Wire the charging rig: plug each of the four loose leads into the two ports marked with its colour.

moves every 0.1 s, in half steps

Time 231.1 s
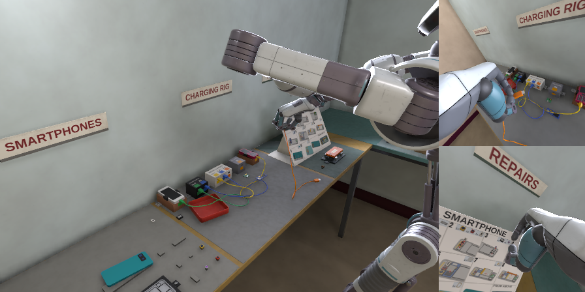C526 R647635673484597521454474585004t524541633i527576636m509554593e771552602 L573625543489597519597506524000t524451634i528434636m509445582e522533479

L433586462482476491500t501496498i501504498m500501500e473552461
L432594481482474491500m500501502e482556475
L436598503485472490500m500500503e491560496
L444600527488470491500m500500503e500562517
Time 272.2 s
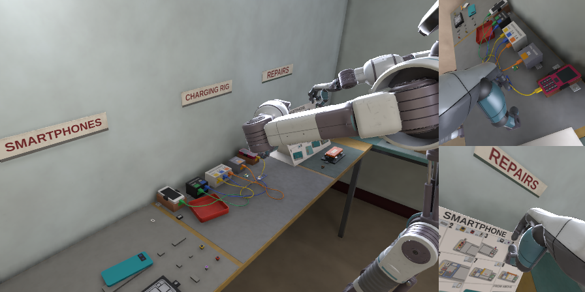C526 R647635673484597521454474585004t524541633i527576636m509554593e771552602 L571679601524593529563463568033t523478638i524405640m509446593e541606497

L535456450491540507500t498501503
L536456448491540507500t499501501
L537456446493540508500t500501501e474468485
L540462443495540507500t502501500e474468483
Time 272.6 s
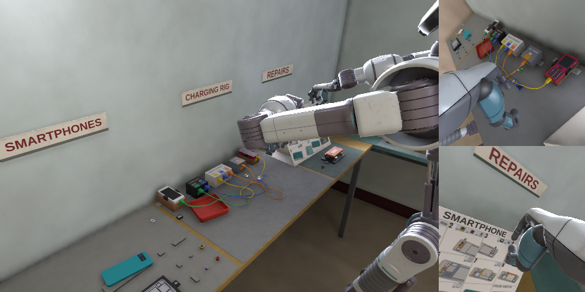C526 R647635673484597521454474585004t524541633i527576636m509554593e771552602 L580669588525596516583471547038t520482643i522401645m509446593e536601493

L541464441495540507500e477472482
L542466439495538507500e475456488
L544468438498538506500e473440493
L545472436498540506500e475446492
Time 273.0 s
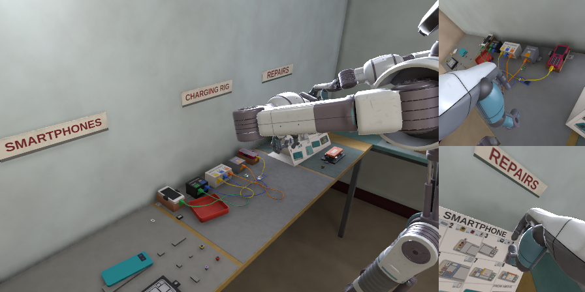C526 R647635673484597521454474585004t524541633i527576636m509554593e771552602 L588662576523597508594476523038t522482643i522401645m509446593e530593490

L547474437496540505500e481454493
L545474436496538505500e485440500
L539472445498534506500e487442501
L535478451499530504500e491462501
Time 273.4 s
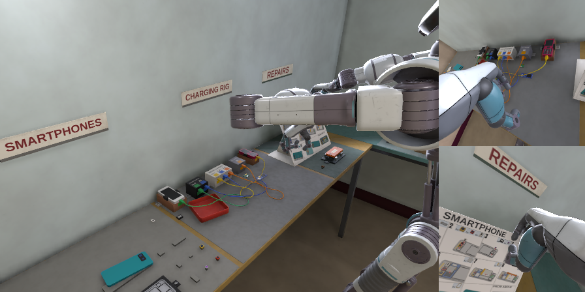C526 R647635673484596521454474585004t524541633i527576636m509554593e771552602 L597656563519598502598481497038t522482643i522401645m509446593e527582490

L526486467497522501500
L515492478497512501500
L506494491
L503498499500502500500
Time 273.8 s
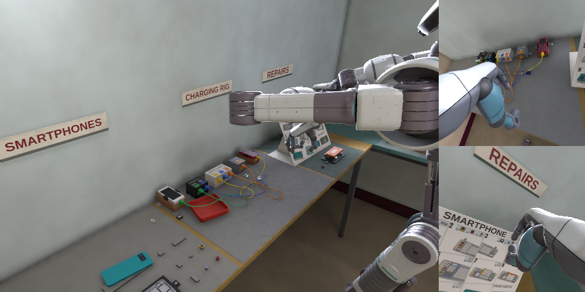C526 R647635673484597521454474585004t524541633i527576636m509554593e771552602 L601654558518598499598482487038t522482643i522401645m509446593e526580489

L502500501
hold
hold
hold
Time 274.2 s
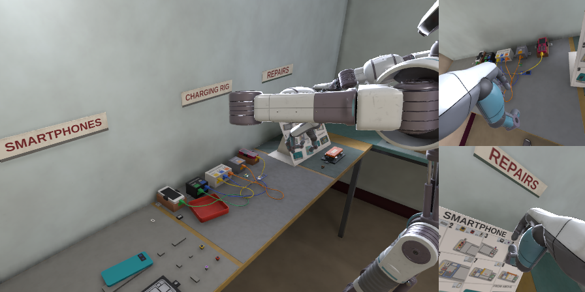C526 R647635673484597521454474585004t524541633i527576636m509554593e771552602 L601654558518598499597482486038t522482643i522401645m509446593e526580489

hold
hold
hold
hold
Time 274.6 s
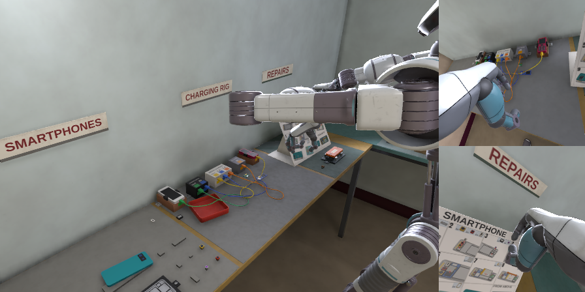C526 R647635673484597521454474585004t524541633i527576636m509554593e771552602 L601654558518598499597482486038t522482643i522401645m509446593e526580489

done
